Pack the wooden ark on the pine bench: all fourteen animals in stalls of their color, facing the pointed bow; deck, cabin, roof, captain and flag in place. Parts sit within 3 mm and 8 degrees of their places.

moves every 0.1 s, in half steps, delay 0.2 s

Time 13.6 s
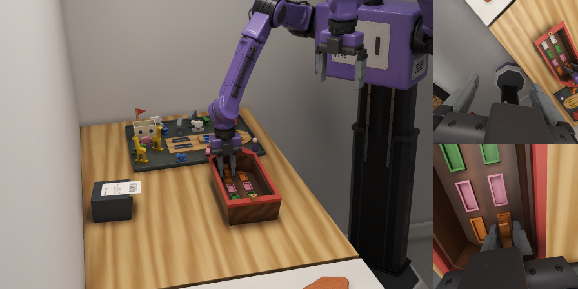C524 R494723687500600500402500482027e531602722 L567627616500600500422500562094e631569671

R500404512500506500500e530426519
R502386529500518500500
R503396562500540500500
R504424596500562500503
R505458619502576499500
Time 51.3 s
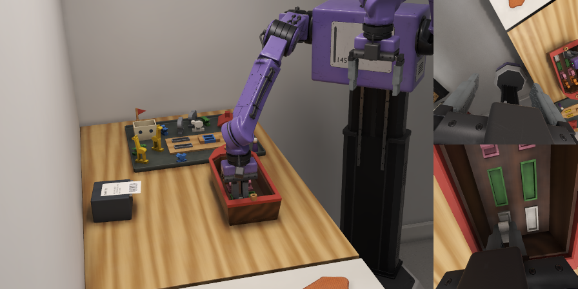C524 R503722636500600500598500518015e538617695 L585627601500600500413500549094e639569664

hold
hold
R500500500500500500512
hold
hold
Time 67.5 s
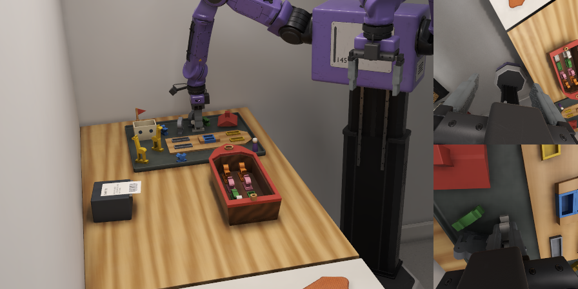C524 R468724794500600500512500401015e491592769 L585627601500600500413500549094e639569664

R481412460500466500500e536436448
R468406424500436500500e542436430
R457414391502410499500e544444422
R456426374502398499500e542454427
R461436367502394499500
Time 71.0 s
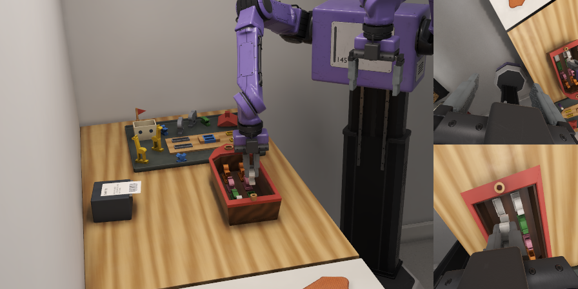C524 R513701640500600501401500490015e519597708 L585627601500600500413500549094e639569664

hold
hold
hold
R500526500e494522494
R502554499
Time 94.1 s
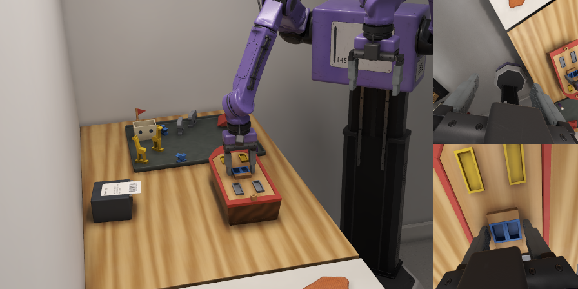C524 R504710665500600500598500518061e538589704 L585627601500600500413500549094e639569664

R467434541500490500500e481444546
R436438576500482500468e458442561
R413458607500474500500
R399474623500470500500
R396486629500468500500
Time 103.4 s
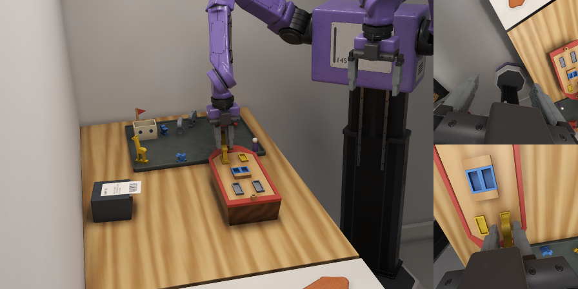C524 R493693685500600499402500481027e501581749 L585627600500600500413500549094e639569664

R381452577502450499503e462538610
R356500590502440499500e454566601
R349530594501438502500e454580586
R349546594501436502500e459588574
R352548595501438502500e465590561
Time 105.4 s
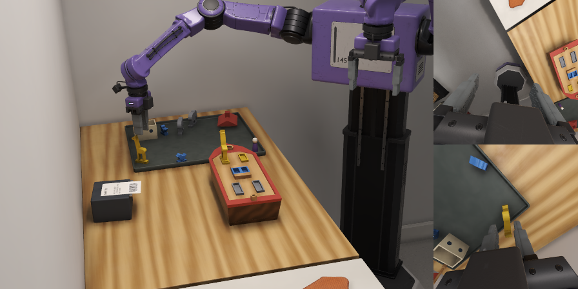C524 R423702728500600500464500407030e485614773 L585627601500600500413500549094e639569664

R500574500
R501556502
R500534500
R500520500
hold
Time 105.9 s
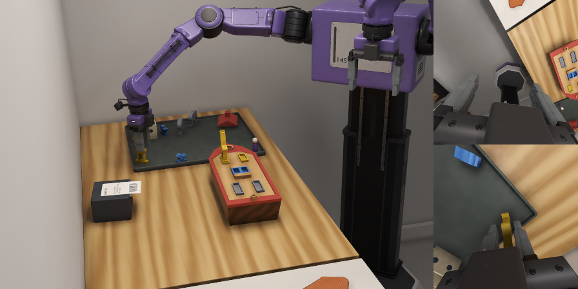C524 R423717728500600500464500407030e484619767 L585627601500600500413500549094e639569664

hold
hold
R500500500500502500470
hold
hold
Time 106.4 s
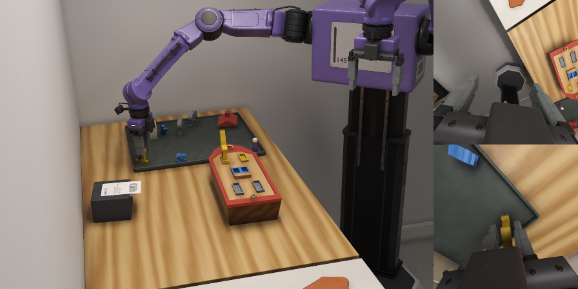C524 R423719728500600500464500407029e484620766 L585627601500600500413500549094e639569664

hold
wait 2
R503470501
R510440496500502500500
R534410479500512500500e512448554
R564398459500522500500e514444557
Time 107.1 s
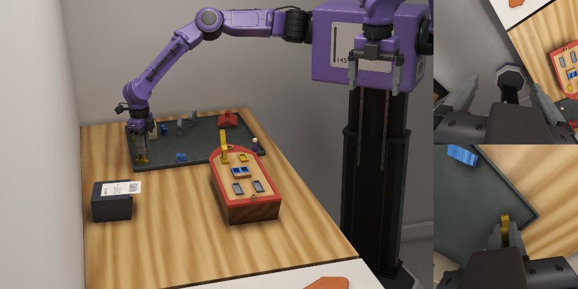C524 R423717728500600500464500407015e484618768 L585627601500600500413500549094e639569664

R591396442500532500500
R607398433502538499500
R617404431502542499500
R623408429502544499500
R625412433501544497500
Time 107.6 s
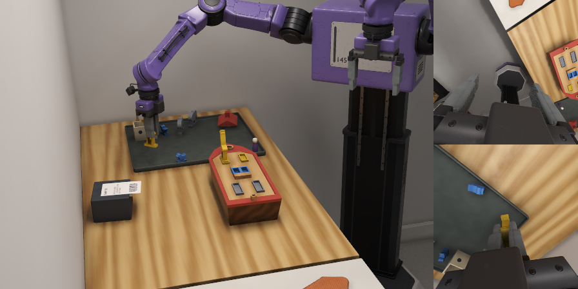C524 R435699720499600499450499413015e486609777 L585627601500600500413500549094e639569664

R628412434501544497500e532416483
R627414436501546497500e538416477
R630414437501546497500e543414471
R631418439501546497500e549414465
R635424441501546497500e555416459
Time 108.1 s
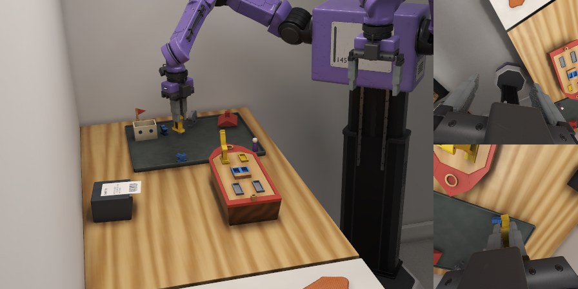C524 R463679705499600500424499435015e494588775 L585627601500600500413500549094e639569664

R642450441501548497500e556422450
R649480444501548497500e556432438
R646516448501548497500e550444425
R634548455499544498500e542462416
R598590468499532498500e521490408
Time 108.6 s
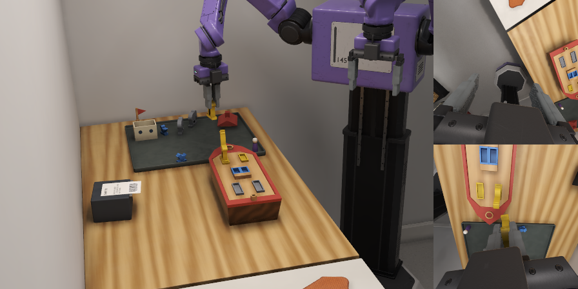C524 R491668693499600500407499464015e506573764 L585627601500600500413500549094e639569664

R560626482499518498500e500518404
R530640491499510498500e485538406
R514630496
R509588499
hold
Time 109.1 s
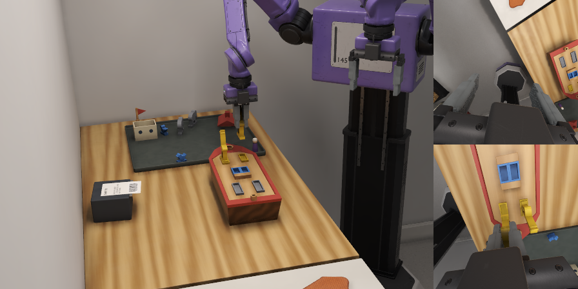C524 R507686688500600501402500481015e508573749 L585627601500600500413500549094e639569664

hold
R503504501
hold
hold
R499510498
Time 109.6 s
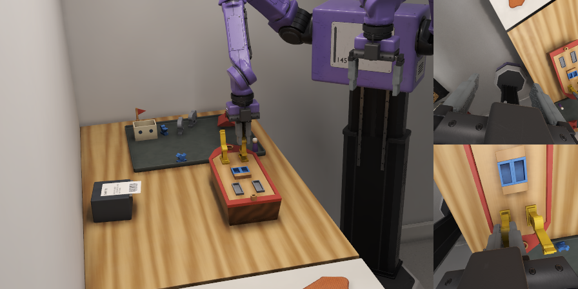C524 R508697688500600500402500482015e506577742 L585627601500600500413500549094e639569664

R500518500
R501522502
R501520502
R500516500
R499514498
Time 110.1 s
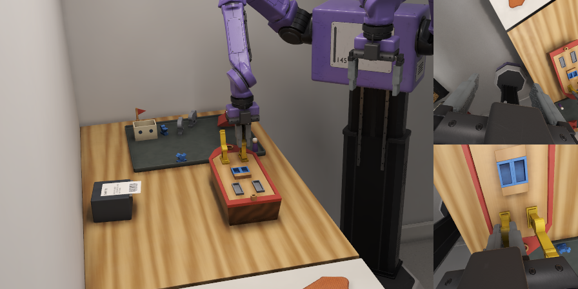C524 R508699688500600500402500482015e506578739 L585627601500600500413500549094e639569664

R500510500
hold
hold
hold
hold
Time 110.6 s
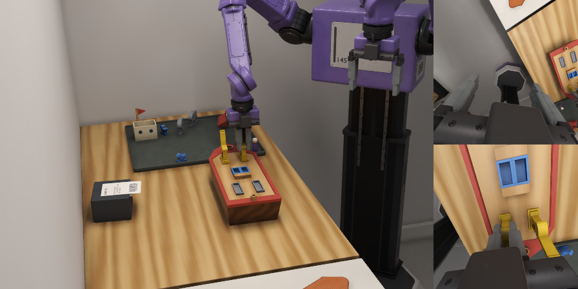C524 R508701688499600500402499482015e506579738 L585627601500600500413500549094e639569664

R498502501501500497512
hold
hold
R500500500500500500500
R502484499
R503454501
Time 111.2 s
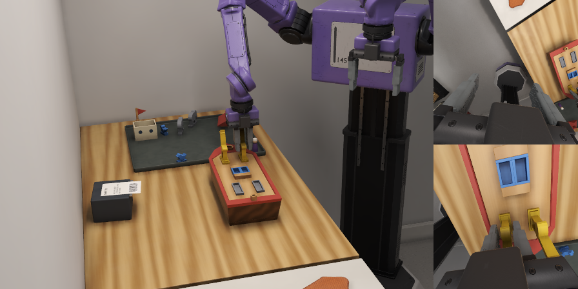C524 R507702688501600500402501482027e505580739 L585627601500600500413500549094e639569664

R498414501
R493378504500504500500e517450581
R470374516500520500500e517454593
R433400536500548500500e512466589
R402438558502570499506e508480575
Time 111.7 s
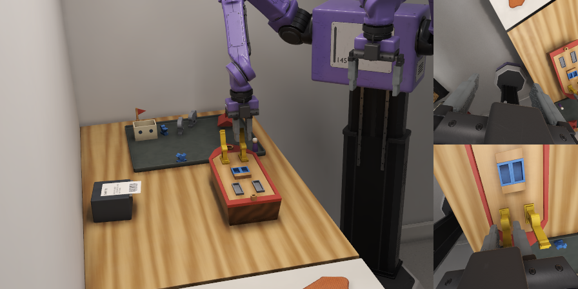C524 R507688688500600500402500483027e508572750 L585627600500600500413500549094e639569664

R383470574502584499500e506488560
R381494582502588499500e502494546
R384516590500590500500e498500534
R388530597501590502500e493506523
R394540602501590502500
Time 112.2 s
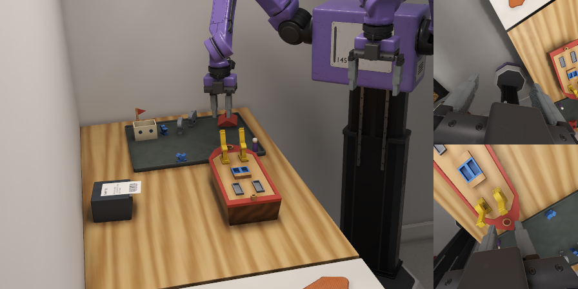C524 R487677700501600500405501532033e509570763 L585627601500600500413500549094e639569664

R397542607503590501492
R402542612501590502500
R407542616501590502500
R413542619501588502500
R418542623501588502500e479520504
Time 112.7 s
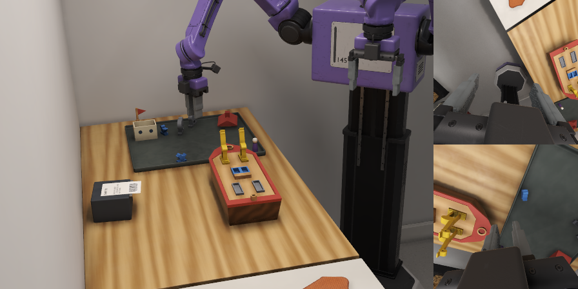C524 R466685721501600500442501582025e506572766 L585627601500600500413500549094e639569664

R424542626501588502500e477524505
R429540630501588502500
R435540631500588500500
R441542634500588500500
R447542636500588500500e471540513
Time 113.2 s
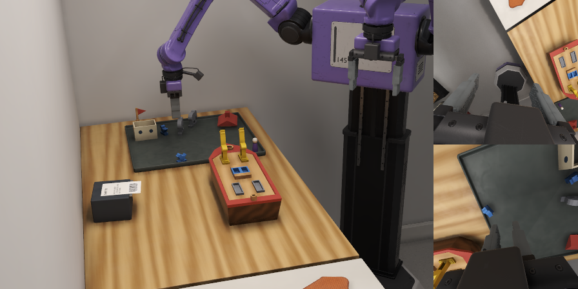C524 R449694746500600500501500600025e501578768 L585627601500600500413500549094e639569664

R453546639503588501500e469544514
R459548640503588501500
R468556632503582501500
R477566620501574502500
R487560590501554502500
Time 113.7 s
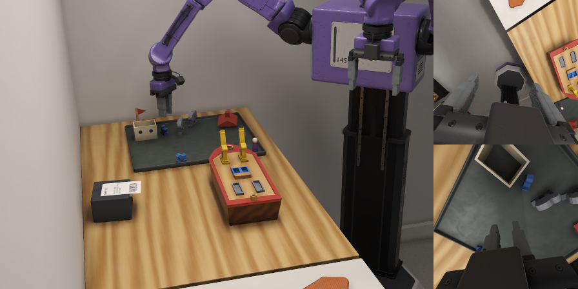C524 R440702771501600500555500584025e496585772 L585627601500600500413500549094e639569664

R495540553501532502500
hold
hold
hold
hold
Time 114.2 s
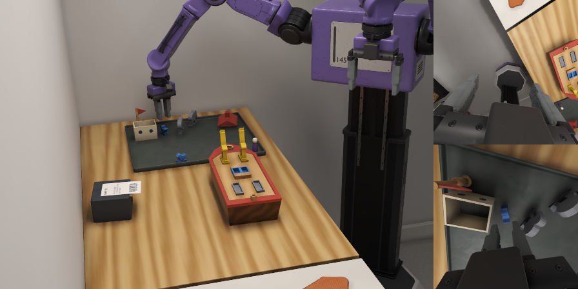C524 R436712788500600500581500558025e491594777 L585627601500600500413500549094e639569664

R501512502
R503526501
R503538501
R502542499
R502542499
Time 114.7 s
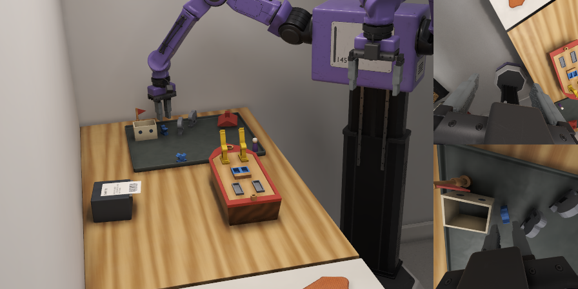C524 R437714788500600500581500558025e490596777 L585627601500600500413500549094e639569664

R503538501
R500532500
R500528500
R500520500
R500514500
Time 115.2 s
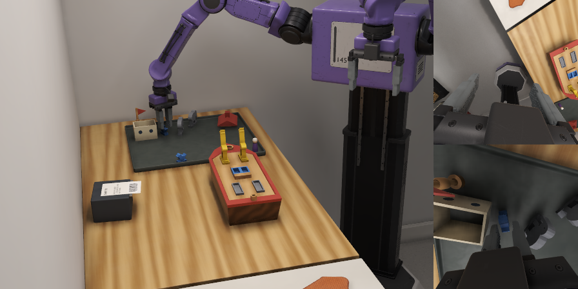C524 R437722788500600500581500558025e488602778 L585627601500600500413500549094e639569664

hold
hold
hold
R503500501500500500475
hold
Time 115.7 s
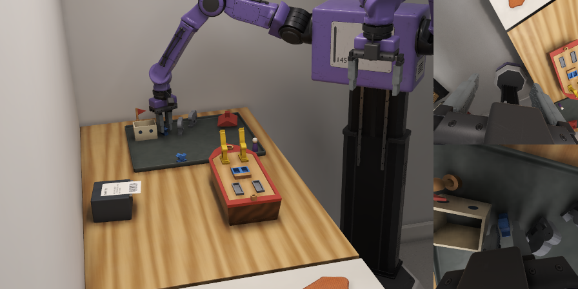C524 R437725788500600500581500558025e488604778 L585627601500600500413500549094e639569664

R500500500
hold
hold
hold
R500468500
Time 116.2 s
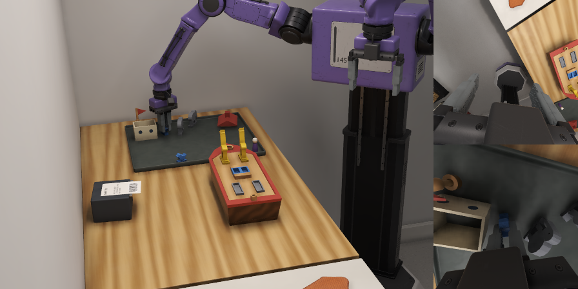C524 R437725788500600500581500558015e488604778 L585627601500600500413500549094e639569664

R503432498
R508390486500502500500
R518370468
R532376429500508500500
R549398393499510498500e555402433
R562424364499514498500e556416419
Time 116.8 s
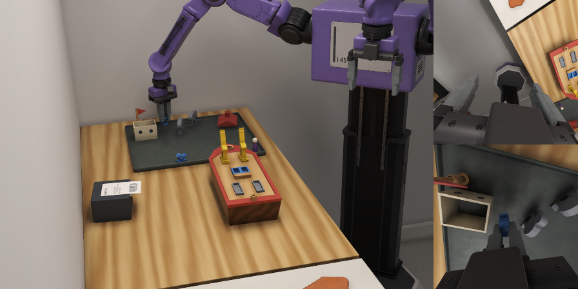C524 R438708785499600500582500558015e494588773 L585627601500600500413500549094e639569664

R570440350499514498500e559428412
R571448344501516497500e562438406
R575450342501516497500
R577452343499516498500
R577452343499514498500
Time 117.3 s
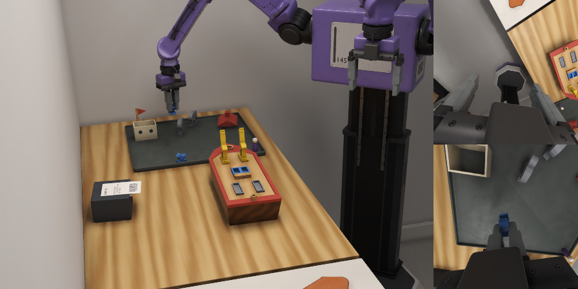C524 R450693757499600500587501550015e507573755 L585627601500600500413500549094e639569664

R578452344499514498500
R578452344499514498500
R581454345499516498500
R581454345499516498500
R582454347499516498500
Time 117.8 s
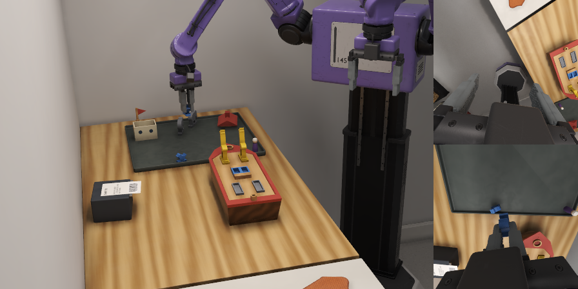C524 R466683726499600500592501540015e524566738 L585627601500600500413500549094e639569664

R583454344499516498500
R586466345499516498500
R586484345499514498500
R584520353499514498500
R577558364499512498500e521548431
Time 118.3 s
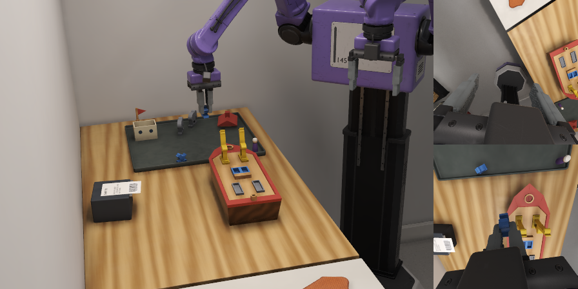C524 R482674695499600501596501529015e541566725 L585627601500600500413500549094e639569664

R571596379499512498500e493560431
R563620391499510498500
R553626409497510499500
R542618427497508499500e476576445
R530582453e476552468
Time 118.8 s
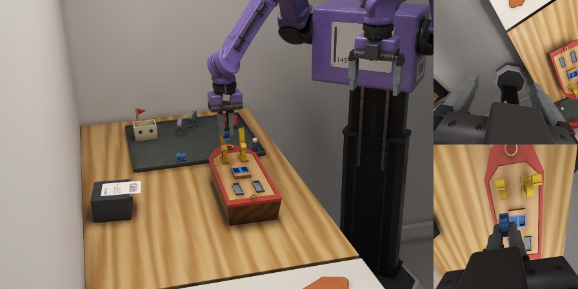C524 R497688670500600501598500521015e542578710 L585627601500600500413500549094e639569664

R518544475
hold
hold
hold
hold
